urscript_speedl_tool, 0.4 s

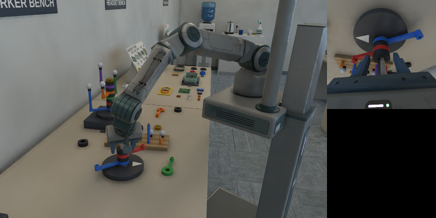R -129 478 808, -14 87 48, -95 1 -30, 56. Base. Camera 563, 1 37 93, 100 -3 0

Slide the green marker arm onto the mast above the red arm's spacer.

speedl(in_tool([0.025, -0.001, -0.034, 0.00, 0.00, 0.00]), a=5)
rq_move(125)
set_base([0.000, 0.000, 0.000])
